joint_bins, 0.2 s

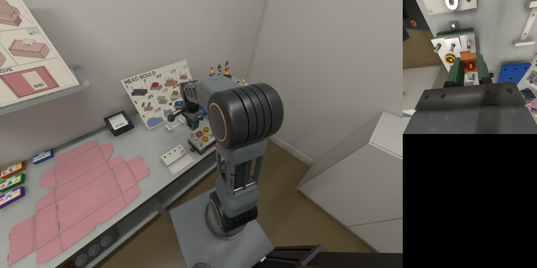R joints 6 7 112 0 61 -113, 446 -42 139, 1 0 -100, 96 28 1, 27. Torso joints 367. Base. Head -27 49. Camera 9 131 611, 58 -30 -76, -45 -89 0

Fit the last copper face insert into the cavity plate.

150 121 138 127 125 111 1 128 128 128 128 128 128
